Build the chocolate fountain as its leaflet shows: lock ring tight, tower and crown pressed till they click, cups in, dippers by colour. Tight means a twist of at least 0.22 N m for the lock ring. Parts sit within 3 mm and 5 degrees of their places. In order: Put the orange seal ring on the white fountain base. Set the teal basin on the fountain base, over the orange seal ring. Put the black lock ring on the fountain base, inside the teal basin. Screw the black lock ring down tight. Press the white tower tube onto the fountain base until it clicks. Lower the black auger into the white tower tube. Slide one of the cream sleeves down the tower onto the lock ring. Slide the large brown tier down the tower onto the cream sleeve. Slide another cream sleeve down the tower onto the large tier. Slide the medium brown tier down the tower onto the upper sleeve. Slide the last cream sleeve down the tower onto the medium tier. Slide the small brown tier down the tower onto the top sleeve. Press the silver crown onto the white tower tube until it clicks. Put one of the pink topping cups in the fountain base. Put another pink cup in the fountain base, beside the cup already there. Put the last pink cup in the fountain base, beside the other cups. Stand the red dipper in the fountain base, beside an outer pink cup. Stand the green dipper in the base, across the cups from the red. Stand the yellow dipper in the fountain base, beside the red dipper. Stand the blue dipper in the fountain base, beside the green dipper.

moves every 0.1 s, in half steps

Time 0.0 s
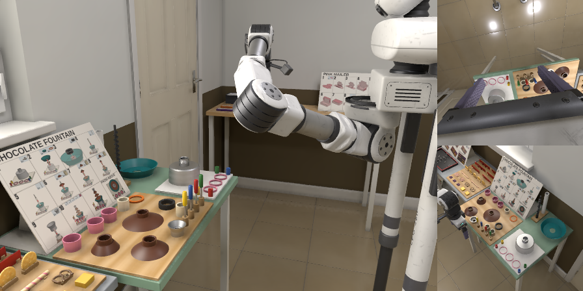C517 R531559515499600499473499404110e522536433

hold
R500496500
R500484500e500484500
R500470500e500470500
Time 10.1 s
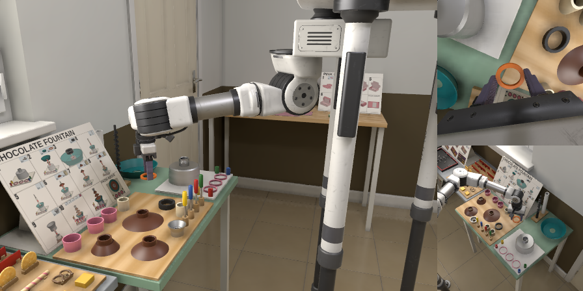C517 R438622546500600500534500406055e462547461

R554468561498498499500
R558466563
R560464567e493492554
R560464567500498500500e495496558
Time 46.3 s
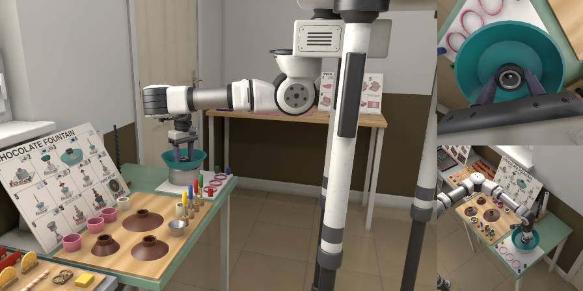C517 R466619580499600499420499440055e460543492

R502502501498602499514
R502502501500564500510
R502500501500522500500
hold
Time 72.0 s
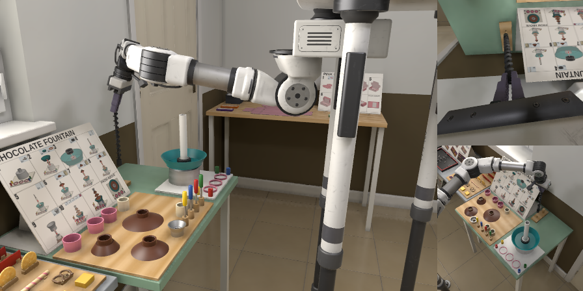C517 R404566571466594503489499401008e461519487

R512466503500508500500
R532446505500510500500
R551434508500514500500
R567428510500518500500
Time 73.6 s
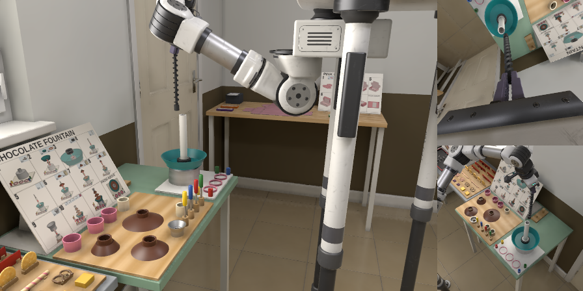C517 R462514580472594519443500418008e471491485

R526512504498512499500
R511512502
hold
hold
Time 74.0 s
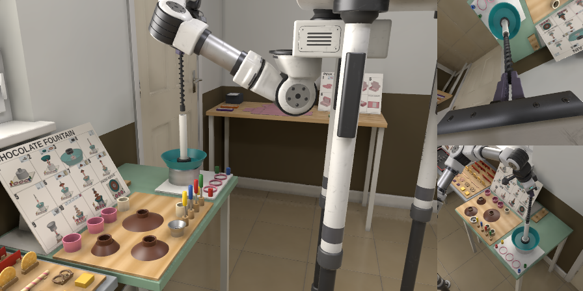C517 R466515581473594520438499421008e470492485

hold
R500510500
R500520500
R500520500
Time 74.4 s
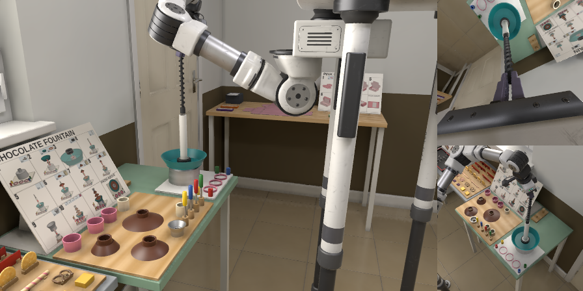C517 R466518581473594520438499421008e470493485

R500516500
R500518500
R500522500
R498538499
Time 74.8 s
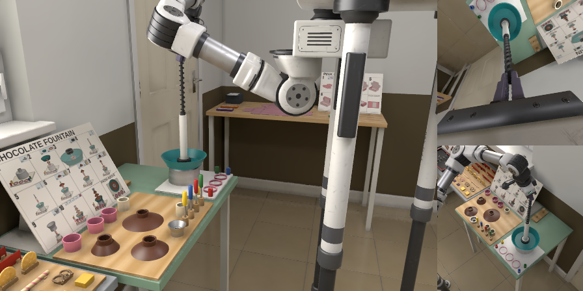C517 R466522581473594520438499421008e469495484

R498554499
R500562500
R500564500
R500566500
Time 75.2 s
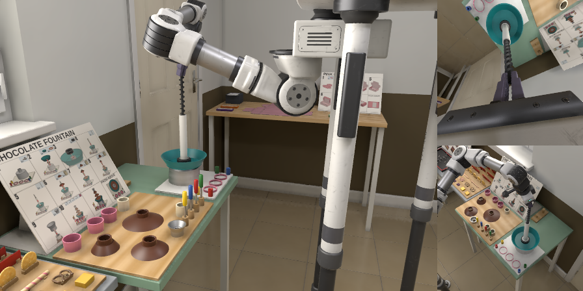C517 R465536581473594520438499421008e466500482

R500566500
R500564500
R500564500
R501564498
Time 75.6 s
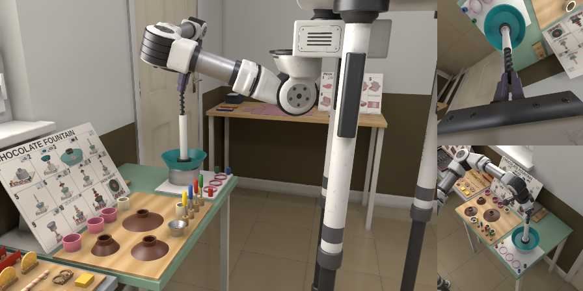C517 R465551581473594520438499421008e464506481

R500566500
R500566500
R502564501
R500552500
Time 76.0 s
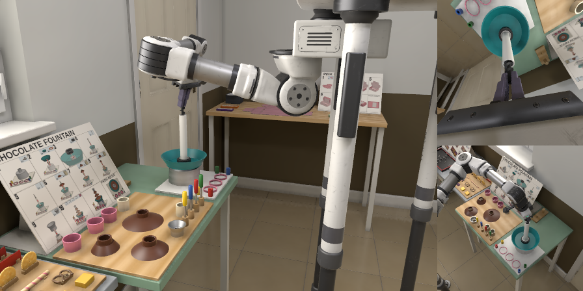C517 R465565581473594520438499421008e462513481

R500540500
R501526498
R500516500
R500508500
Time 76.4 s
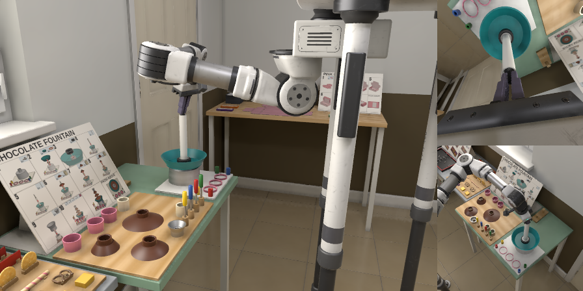C517 R465570581473594520438499421008e461515481

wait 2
R500502500500500500500
R500502500500500500514
R500502500500500500513
hold
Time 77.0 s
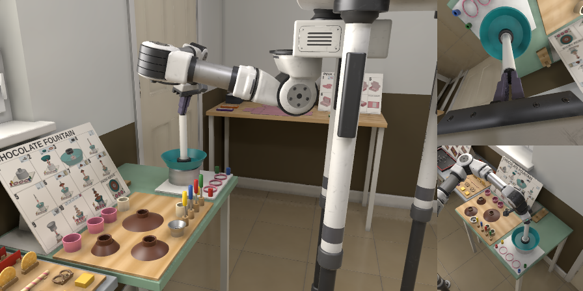C517 R465570581472594520438499421008e461515481

hold
hold
hold
R500496500
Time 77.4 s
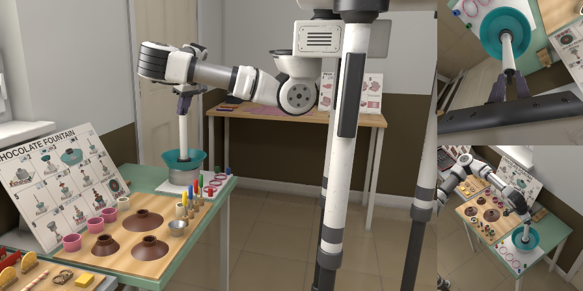C517 R465570581473594520438499421022e461516481

R504482498e500496496
R507466492e501492494
R509448485501500503500
R504442474504500505534
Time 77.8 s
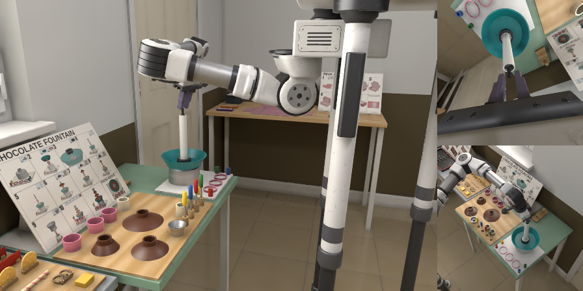C517 R467563579472594521438499421021e462513479

R484474449507502509500
R465516426508502510500
R456548418508502510500
R456560422507502509500
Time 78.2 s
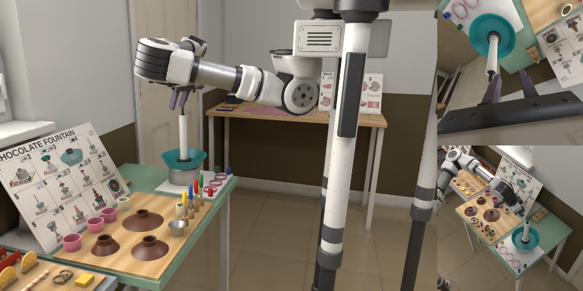C517 R461564565466590526437499422045e463515461

R458564426508500507500
R458566426508500507500
R458566423505502508500e531552406
R457564425505502508500
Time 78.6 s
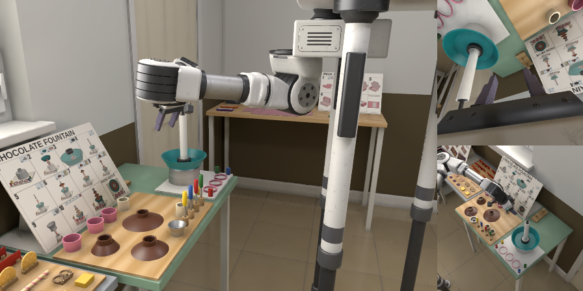C517 R451579548461587531437499423055e469525440

R458564426507500509500
R458566426507500509500
R458564426507500509500
R458564426507500509500
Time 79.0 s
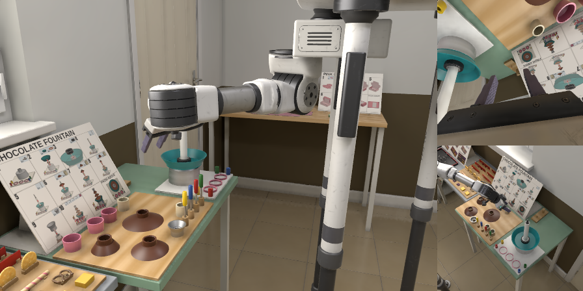C517 R442593532456583535436499423055e479535422

R457566428507502509500
R458566430507502509500e560550447
R462570440506500506500
R463572452506500506500
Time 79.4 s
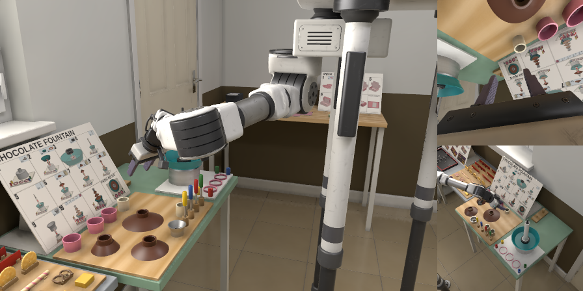C517 R435606518452579539435499424055e492545410

R466574468507500509500
R470572480507500509500
R479558492504500505500
R488538500502500504500
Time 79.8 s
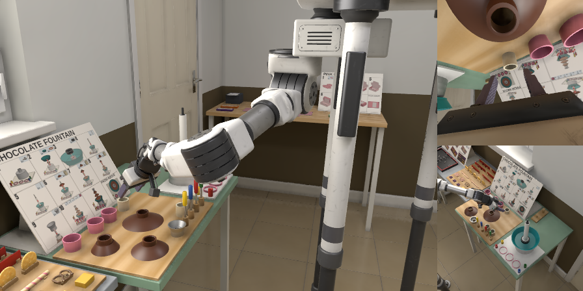C517 R428622512449574543435499424055e497556409

R495518504
hold
hold
hold
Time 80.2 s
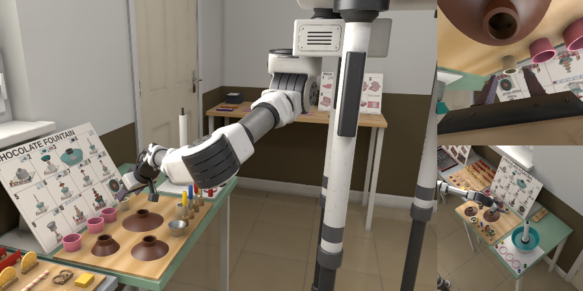C517 R427625512448573543435499424055e497558409

R493512508
R485524514
R480530518
R478530517
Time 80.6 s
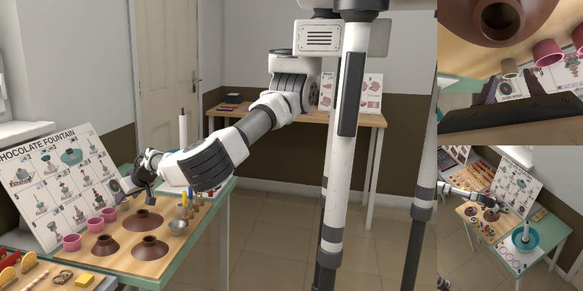C517 R423630515448574543435499424055e494561412

R481526516e485522521
R486520512e490520517
R491510507e495510509
Re498502503
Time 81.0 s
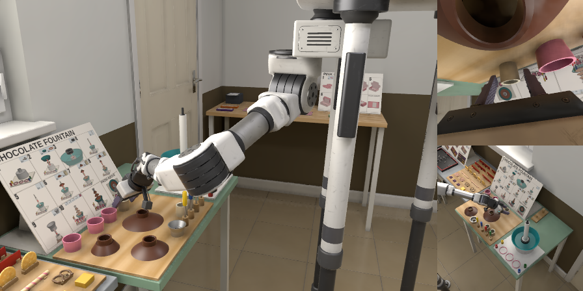C517 R421634517448573543435499424055e492565416

hold
R502502501500502500470
hold
R500500500
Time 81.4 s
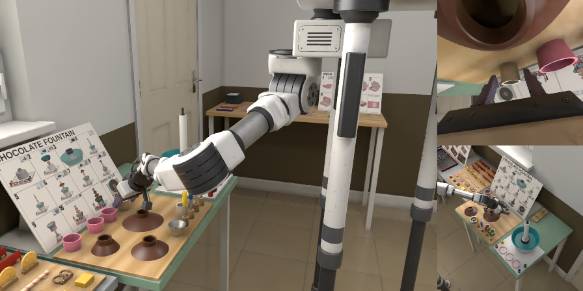C517 R421634517448573544434498425055e492564416

hold
hold
hold
R500496500
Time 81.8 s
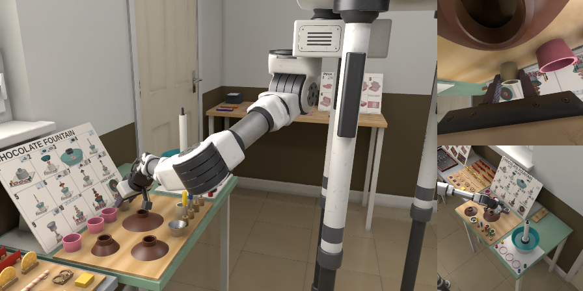C517 R421634517448573544434499425036e492564416

R501482503
R505466508
R515448518498498499500
R522438530e489484503
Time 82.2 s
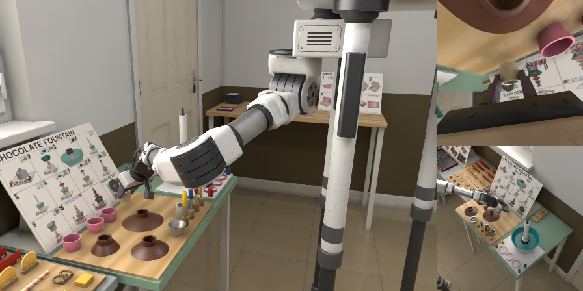C517 R423625520448574543435498424036e490561415

R522448530
R515466521
R507482511
hold
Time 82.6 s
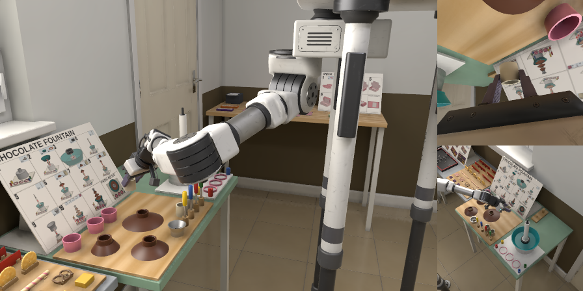C517 R426618524448574543435498424036e489559416

hold
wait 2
R500482500
R502460501
R506434506
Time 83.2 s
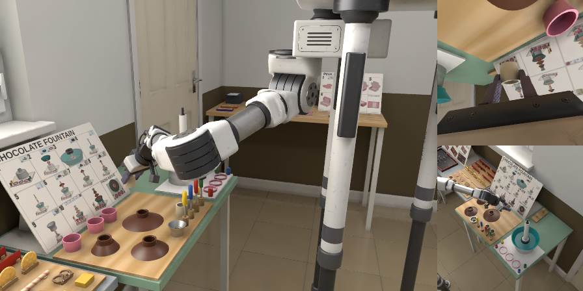C517 R426616524448574543435498424036e488556416

R510414515
R518406527500498500500e479456511
R529406541
R540414554
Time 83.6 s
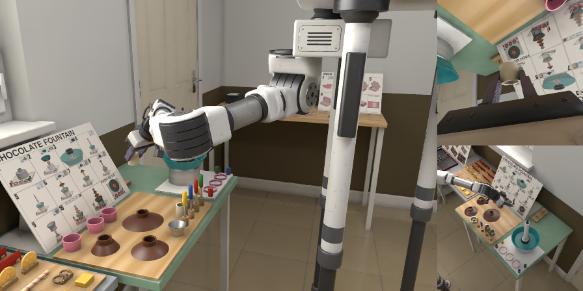C517 R430595530447574542436498423036e484546418

R546422563
R550432568500498500500
R553438571
R553440574e452470572
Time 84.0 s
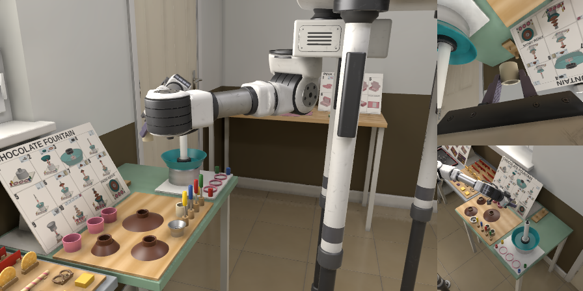C517 R440579545447574542437498423036e474537430

R553438574
R555438575
R555440575502498501500
R553440574e470466596
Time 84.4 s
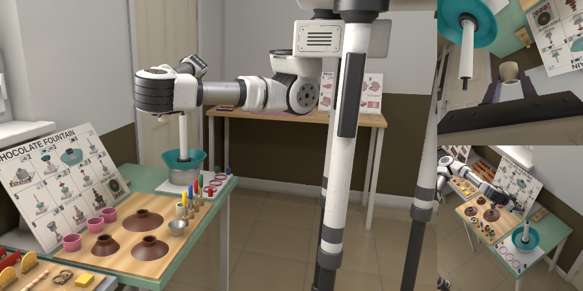C517 R451567559446573542437499422036e465528449

R552442573e477464596
R551454570
R549466567500498500500
R535490547
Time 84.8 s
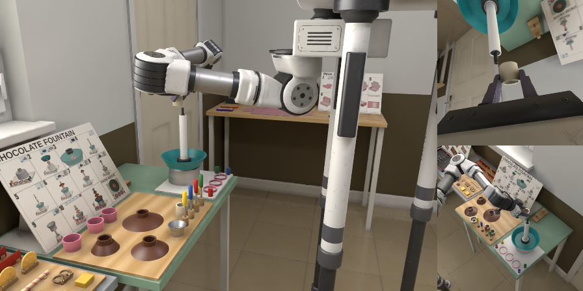C517 R463555577446573542438499421036e461521469

R520512526
R507514511
R501506503
hold
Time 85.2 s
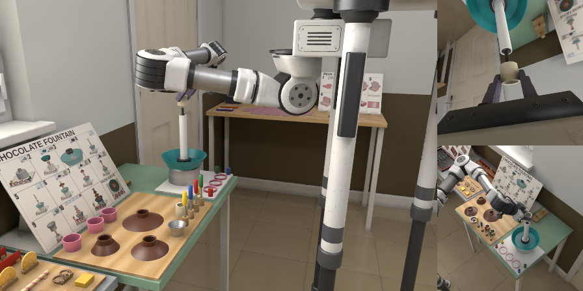C517 R466557581445573542438499421036e461520474

hold
R500514500
R500528500
R500534500
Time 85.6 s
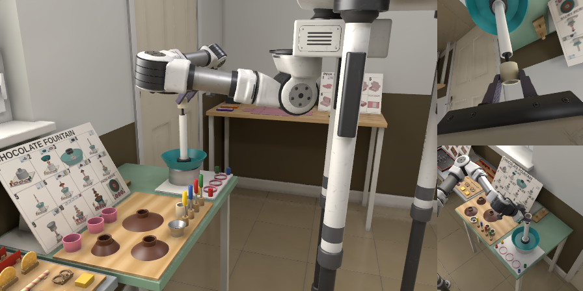C517 R466560580446573542438499421036e460522474

R499534497e497526498
R501528498e497524498
R500520500e498512499
R499516502
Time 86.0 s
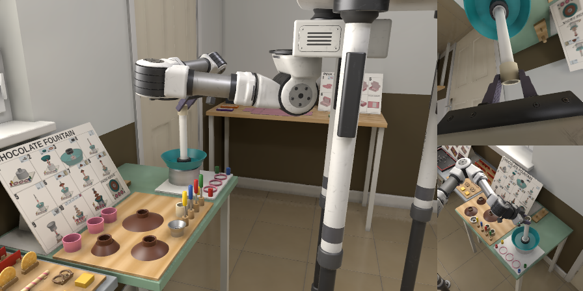C517 R466566580446573542438499421036e460526474

R500520500
R500536500
R500552500
R500560500
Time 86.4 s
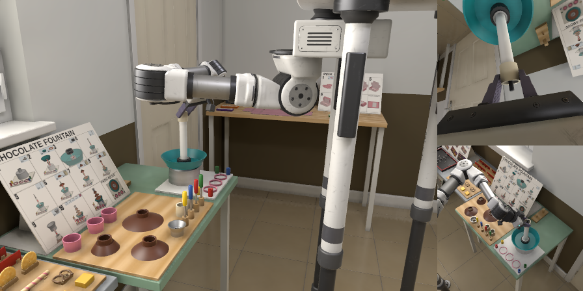C517 R466574580445573542438499421036e460529474

R500564500
R502566501
R500566500
R500568500e500544500
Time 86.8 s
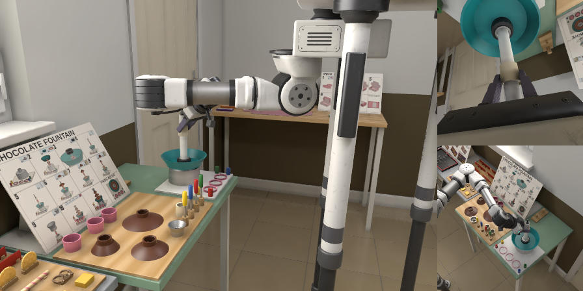C517 R466588580445573542438499421036e459536475

R500566500
R500566500
R503564499
R503554499
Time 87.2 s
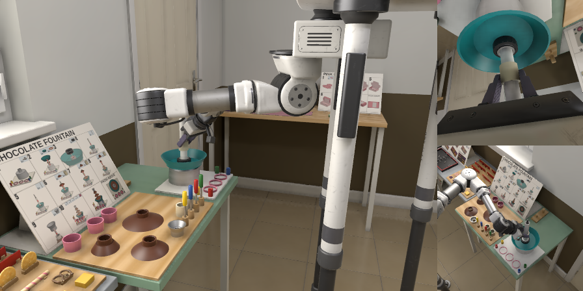C517 R466603581445573542438499421036e460544476

R500542500
R498528499
R500518500
R500508500
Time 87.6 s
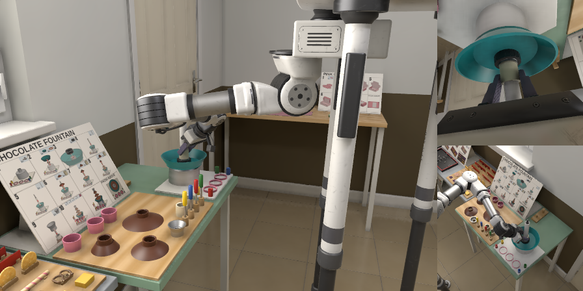C517 R466610580446573542438499421036e460548476

R500502500
hold
hold
R500502500500500500515
R500502500500500500513
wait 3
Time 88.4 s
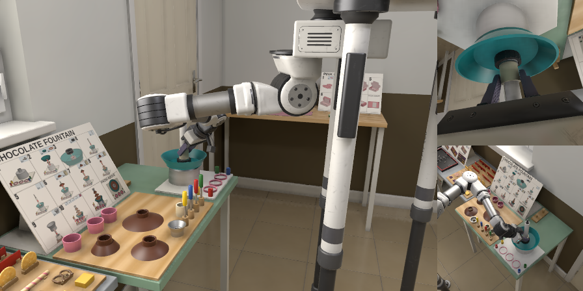C517 R466610580445573542438499421046e460548476

hold
R505492496
R512480488e501498491
R521468480
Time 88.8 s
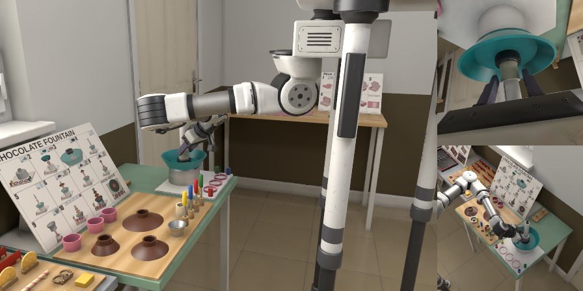C517 R467608579445573542438499421049e460548475

R529458471
R513466454498500499505
R477488433
R451508419499502497500
